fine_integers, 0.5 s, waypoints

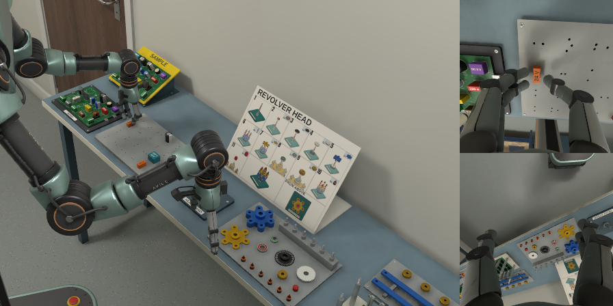R 509 -358 243, 0 0 -100, 0 100 0, 126, tips 0 -75 146, 12 74 147, -12 74 147. L 446 399 36, -2 4 -100, 43 -90 -4, 22, tips 0 20 146, 12 -19 147, -12 -19 147. Base. Camera 229 -1244 1245, 27 72 -64, 95 -30 6
50909,-35806,24325,3,-31394,-11,12610,0,-7489,14558,1152,7363,14674,-1152,7363,14674,44582,39855,3589,-30256,-6810,159,2233,0,2023,14555,1151,-1937,14693,-1152,-1903,14666,0,0,0

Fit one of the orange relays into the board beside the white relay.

50902,-35787,24337,3,-31405,-13,12610,0,-7487,14560,1151,7360,14675,-1152,7360,14675,44629,39908,2055,-30250,-6815,141,0,0,1168,14555,1151,-936,14701,-1151,-1077,14672,-9,-13,-4
